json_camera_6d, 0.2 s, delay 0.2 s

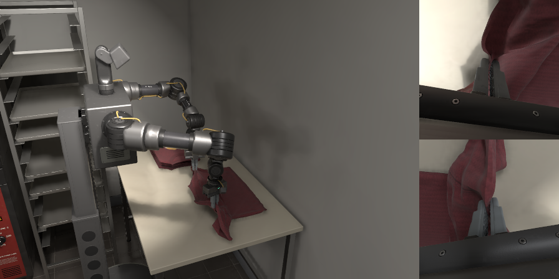R 24 312 1628, -1 90 43, -79 25 -55, 6. L -85 161 1944, -1 90 43, 98 -9 19, 4. Base. Camera 1079, 1 -90 -43
{"right": {"position": [0.024, 0.312, 1.628], "rotation": [0.609, 0.345, -0.714, -0.793, 0.252, -0.555], "gripper": 0.006}, "left": {"position": [-0.085, 0.161, 1.944], "rotation": [-0.212, -0.418, 0.883, 0.977, -0.085, 0.194], "gripper": 0.004}, "base": [0.000, 0.000, 0.000]}

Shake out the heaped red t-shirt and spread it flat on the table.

{"right": {"position": [0.021, 0.312, 1.627], "rotation": [0.606, 0.346, -0.716, -0.795, 0.251, -0.552], "gripper": 0.005}, "left": {"position": [-0.088, 0.161, 1.943], "rotation": [-0.216, -0.418, 0.883, 0.976, -0.083, 0.200], "gripper": 0.006}, "base": [0.000, 0.000, 0.000]}
